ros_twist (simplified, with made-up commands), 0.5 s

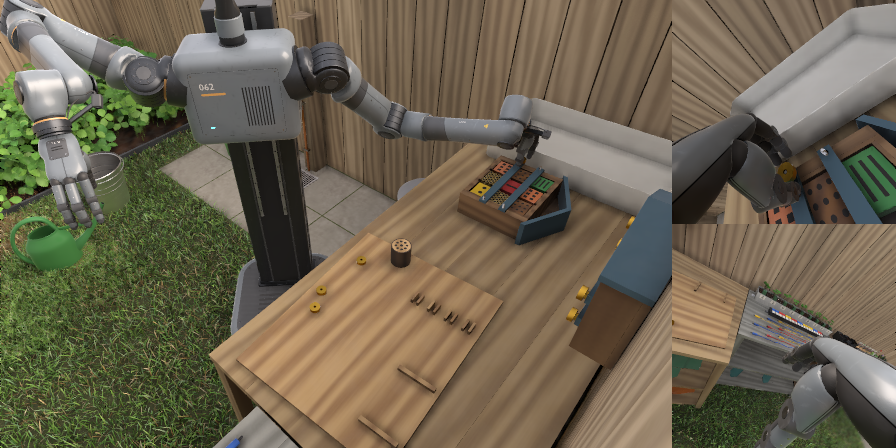R 452 -260 354, 0 1 -100, 94 34 1, 96, tips 17 -13 122, 29 106 123, 6 107 125, -18 107 121. L 55 778 98, 2 0 -100, 76 -65 2, 33, tips 17 -22 123, 26 -72 125, 6 -71 125, -13 -40 67. Base. Camera 1196 233 946, -73 -1 -68, 3 100 -5

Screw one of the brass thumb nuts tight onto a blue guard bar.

right_twist: {linear: {x: 0.000, y: 0.000, z: 0.000}, angular: {x: 0.00, y: 0.00, z: 0.00}}
right_gripper: {position: 0.096}
right_thumb: {thumb_x: 0.000, thumb_y: 0.000, thumb_z: 0.000}
right_index: {index_x: 0.000, index_y: 0.000, index_z: 0.000}
right_middle: {middle_x: 0.000, middle_y: 0.000, middle_z: 0.000}
right_ring: {ring_x: 0.000, ring_y: 0.000, ring_z: 0.000}
left_twist: {linear: {x: -0.001, y: 0.001, z: 0.001}, angular: {x: 0.00, y: 0.00, z: 0.43}}
left_gripper: {position: 0.034}
left_thumb: {thumb_x: 0.000, thumb_y: 0.000, thumb_z: 0.000}
left_index: {index_x: 0.000, index_y: 0.000, index_z: 0.000}
left_middle: {middle_x: 0.000, middle_y: 0.000, middle_z: 0.000}
left_ring: {ring_x: 0.000, ring_y: 0.000, ring_z: 0.000}
cmd_vel: {linear: {x: 0.000, y: 0.000}, angular: {z: 0.000}}
